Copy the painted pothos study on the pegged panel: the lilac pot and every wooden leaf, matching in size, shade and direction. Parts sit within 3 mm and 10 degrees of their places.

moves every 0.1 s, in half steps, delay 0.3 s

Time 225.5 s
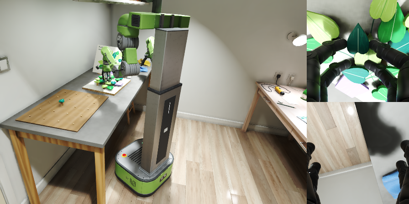C527 R500648734500600500410500544126t518426647i518574647m482574647r482426647e519610663 L410664647499600500452500588031t518524647i518476647m482481645r482519645e450618582

L501502497
hold
hold
L501498497t500497499i500505499
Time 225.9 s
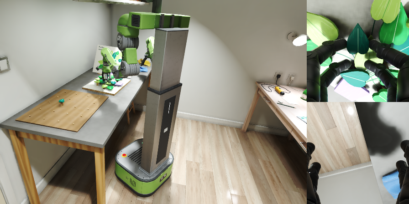C527 R500648734500600500410500544126t518426647i518574647m482574647r482426647e519610663 L410666647498600500452500588031t518523647i518476647m482481645r482519645e450618582

L499496498t500499500i500502500
L499496498t500501500i500499500m500499500r500501500
Lt500501500i500499500m500498500r500502500
L501498497t500502500i500498500m500497500r500503500
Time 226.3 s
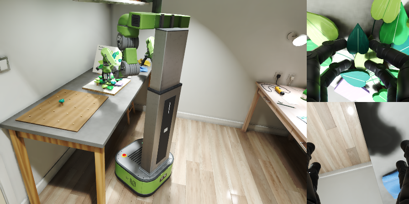C527 R500648734500600500410500544126t518426647i518574647m482574647r482426647e519610663 L410666647498600500452500588031t518524647i518476647m482481645r482519645e450618582

L501496497t500503500i500498500m500497500r500503500
L501488497t500504500i500496500m500495500r500505500
L498482494t500501500i500499500m500495501r500504501
L488478485500494500500t500502500i500497499m500493501r500506501
